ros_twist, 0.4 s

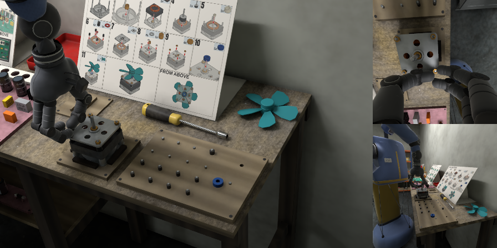R 556 2 65, -1 0 -100, -64 -77 1, 0, tips 0 -12 159, 15 13 161, -15 5 157. Camera 787 -917 766, 2 79 -62, 99 -9 -7

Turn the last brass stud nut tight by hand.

twist: {linear: {x: 0.003, y: 0.003, z: 0.000}, angular: {x: 0.00, y: 0.00, z: -0.60}}
gripper: {position: 0.000}
thumb: {thumb_x: 0.000, thumb_y: 0.000, thumb_z: 0.000}
index: {index_x: 0.000, index_y: 0.000, index_z: 0.000}
middle: {middle_x: 0.000, middle_y: 0.003, middle_z: 0.000}
